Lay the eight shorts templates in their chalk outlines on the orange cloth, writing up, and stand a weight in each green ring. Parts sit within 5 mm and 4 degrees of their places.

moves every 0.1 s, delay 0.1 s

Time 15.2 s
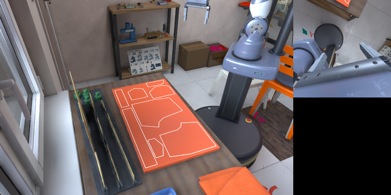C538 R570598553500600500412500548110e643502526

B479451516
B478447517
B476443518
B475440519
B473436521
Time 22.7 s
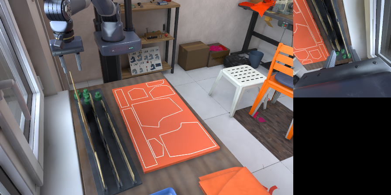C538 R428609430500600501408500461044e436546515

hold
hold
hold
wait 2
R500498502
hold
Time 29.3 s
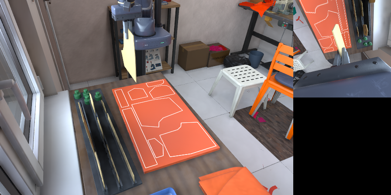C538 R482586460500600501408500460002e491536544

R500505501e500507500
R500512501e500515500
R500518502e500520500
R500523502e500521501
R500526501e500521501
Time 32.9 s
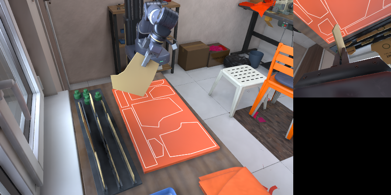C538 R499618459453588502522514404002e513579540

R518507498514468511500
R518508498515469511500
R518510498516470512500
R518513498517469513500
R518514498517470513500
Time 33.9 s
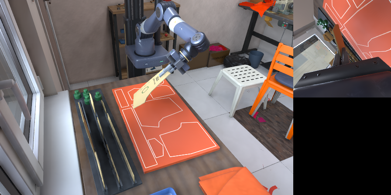C538 R519635456425563478565576498002e530581544

R507532499510485509500
R504525500504493504500
R501514501
hold
hold
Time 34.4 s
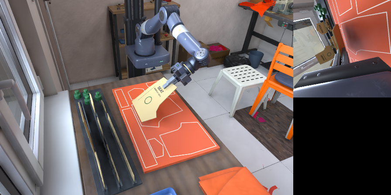C538 R522648455423557472554582520002e532585543

hold
R499504500
R498510500500500501500
R498510500
R499506500500500500523
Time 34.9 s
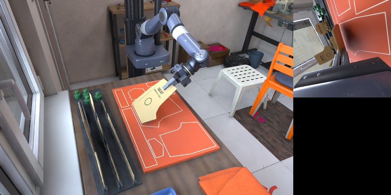C538 R522651455423557472554582520002e533586542

R499502500500500500500
hold
hold
hold
hold
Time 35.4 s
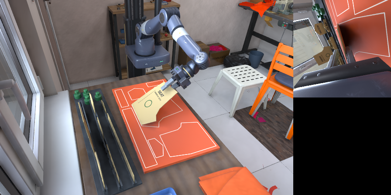C538 R522652455423557472554582520026e533587542

R501500501
R505505503
R511511505
R517520507
R521527508
R521531508
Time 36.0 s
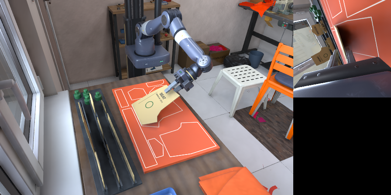C538 R527659457423557472553582520026e536590542

R519531507
R513525505
R511517505
R524508509
R538499514
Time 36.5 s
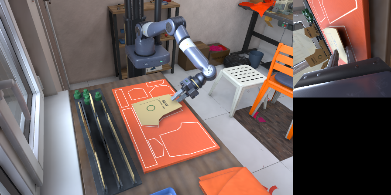C538 R536672460423557472553582520026e542599541

R532489512
R514483506
R502487502
R500494501
hold
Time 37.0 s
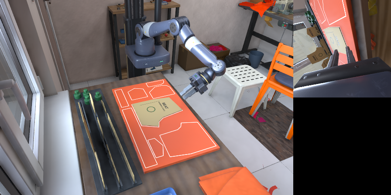C538 R548667464423557472553582520025e548600544

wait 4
R498499500
hold
hold
hold
R495491501500500500540
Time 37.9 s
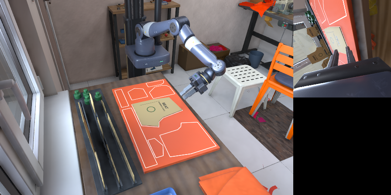C538 R547667464423557472553582520025e548600544

R487482501499501500540
R471477500494504498540
R456476499487508496540
R445478497482512495540
R441482496479514494540
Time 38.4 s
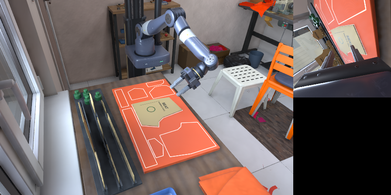C538 R530656463422556471559581499063e538585546

R439485496478514493540
R437486496477515493534
R437489495477515493500
R436491494476515493500
R436494494476515493500
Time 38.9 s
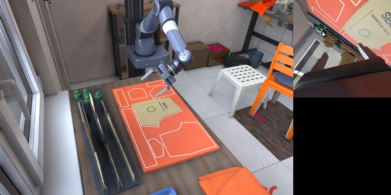C538 R496650460422554469562562451106e520573546

R437497494477514493500
R437499494477514493500
R437502493477514492500
R438507492477513492500
R441511491478512493500
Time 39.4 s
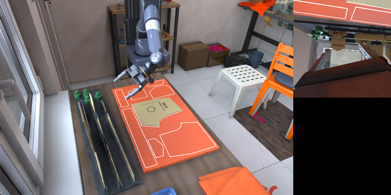C538 R462651455421552467550524417106e503572544

R446517491481511494500
R453521491484509495500
R467521492491505497500
R479517495
R491509498499500500500
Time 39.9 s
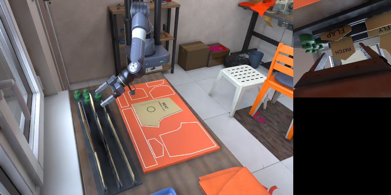C538 R440661450421551466539500408106e492581538

R498502500
hold
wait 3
R501499501
hold
R501499501
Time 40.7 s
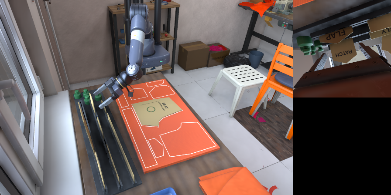C538 R440662450421550466540500408106e492581538

hold
hold
R494503499500500501500
R487506496
R485507495
R487506496
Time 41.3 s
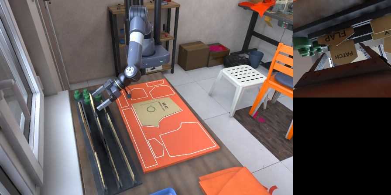C538 R437664449420550466540500408106e491583536

R493504498
R498500500
hold
R500499501500500500460
R500499501500500500460
R500499501500500500460
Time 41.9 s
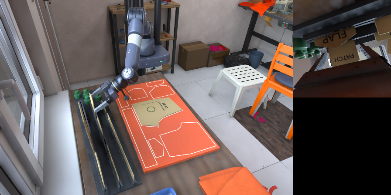C538 R434666448420550466540500408099e489586535

R500499501500500500460
R500499501500500500490
R500499501499500500490
R500499501499500500490
hold
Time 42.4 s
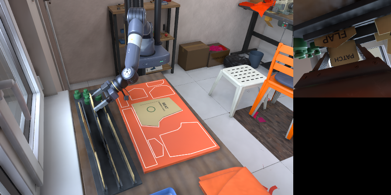C538 R434666448420550466540500408089e489585535

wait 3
R500494501
R500488501
R500480501
R501474501500501499500
R503470503499503493500
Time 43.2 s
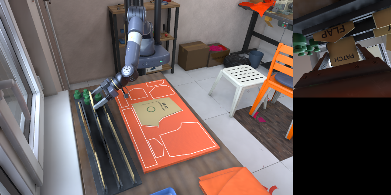C538 R434660448420550466540500408089e489581538

R507468507498505485500
R515472513497509477500
R523478516495512472500
R528487519494513470500
R530495521494514470500
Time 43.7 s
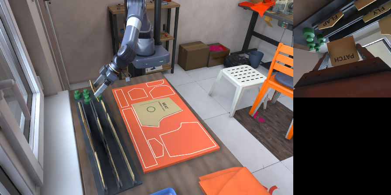C538 R442646453439574473522482404089e488568548

R532502523494516471500
R533506523493518471500
R534510524493519472500
R535512524493520473500
R534514523492521474500
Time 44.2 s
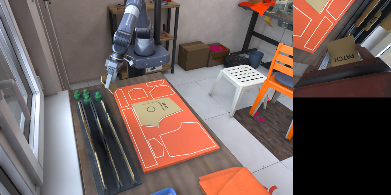C538 R458648464473593475483470406089e487561556

R533516523492522475500
R533518523493524476500
R533520522493525476500
R531522521493525478500
R529523520494525479500
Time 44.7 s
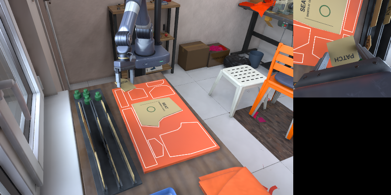C538 R477658477507593465429480432089e488554566

R525524517495524481500
R520524513496521485500
R513521509498515490500
R507516506499509494500
R502509503
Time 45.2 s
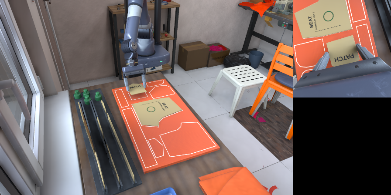C538 R488670484516587454406499465089e489554564

hold
hold
hold
R501505500
R501510500
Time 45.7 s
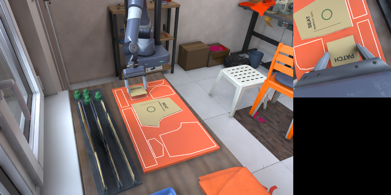C538 R488672485516587454406500466089e488555564

R501510500
R500506501500500500510
R500503501500500500506
hold
hold
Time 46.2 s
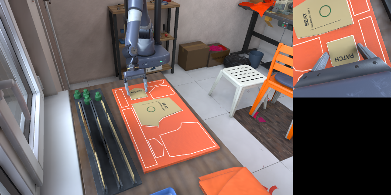C538 R489676484516587454406500466095e488557561

hold
R500496500
R500492501
R500485502
R499480504
R499485503
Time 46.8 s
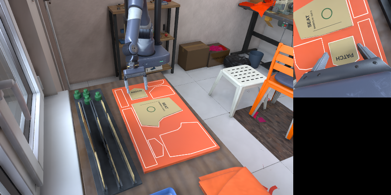C538 R489672485516587454406500466095e489555563

hold
R500500500
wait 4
R500500500
hold
hold
hold
R499489501
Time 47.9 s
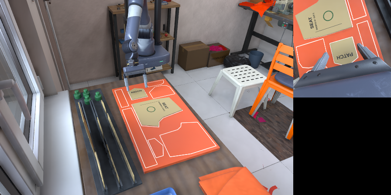C538 R488669485516587454406500466095e489553566

R499479501
R500475501
R500479500
R500487500
hold
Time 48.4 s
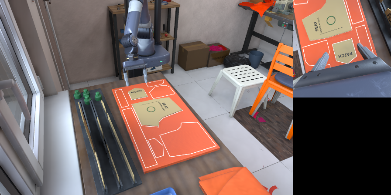C538 R488660485516587454406500466095e490550572

hold
hold
B500497500
B501489500
B501477500
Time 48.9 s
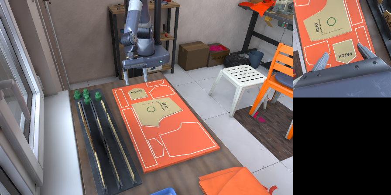C538 R488659485516587454406500466095e490550572

B502465500
B503455500
B503447500
B503440501
B504436501
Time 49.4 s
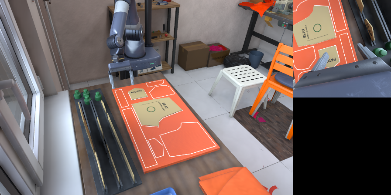C538 R464659474516587454406500466095e465550561

B504435500
B504436500
B503440500
B503445500
B503452500
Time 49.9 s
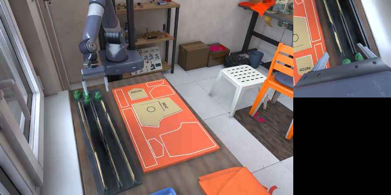C538 R436659461516587454406500466095e440550550

B503462500
B502473500
B501485500
hold
hold
